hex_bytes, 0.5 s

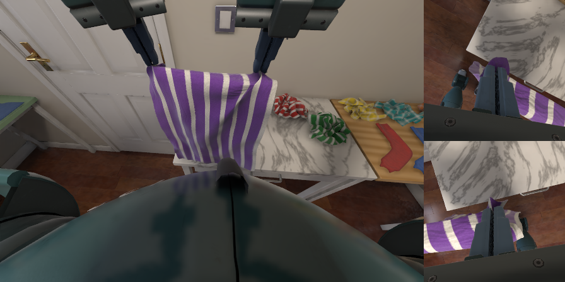R 88 125 259, 3 95 30, 99 0 -11, 2. L -116 122 282, 4 95 31, 98 -10 19, 2. Base. Head 6 54. Camera 1375, 0 81 58, 100 0 0

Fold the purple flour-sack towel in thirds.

8557F3938800800800F9184981C931800800800F7F800800800800800
